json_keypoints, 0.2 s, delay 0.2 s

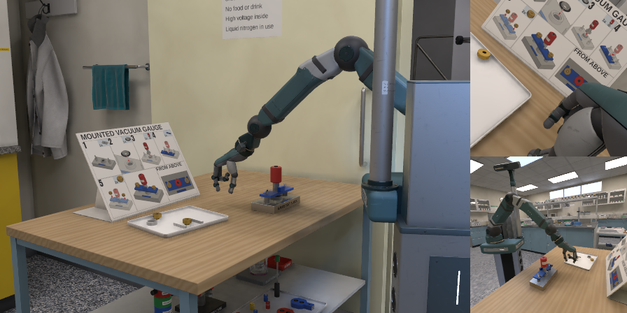R 257 625 78, -8 4 -100, 44 90 0, 21, tips 15 22 125, 16 72 125, 6 44 74. Base. Camera -1360 326 455, 97 16 -16, 16 -99 -1
{"arm": {"points": [267.3, 619.5, 197.1, 248.3, 606.2, 77.6, 266.4, 642.8, 77.6], "thumb": [15.4, 21.8, 124.6], "index": [15.6, 71.7, 125.2], "middle": [6.2, 43.6, 74.1]}, "base": [0.0, 0.0, 0.000]}

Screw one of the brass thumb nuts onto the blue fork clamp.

{"arm": {"points": [266.7, 620.5, 196.7, 247.7, 607.0, 77.2, 265.9, 643.9, 77.2], "thumb": [15.5, 21.3, 124.8], "index": [15.6, 71.4, 125.9], "middle": [6.2, 43.4, 73.9]}, "base": [64.5, 6.6, 0.212]}
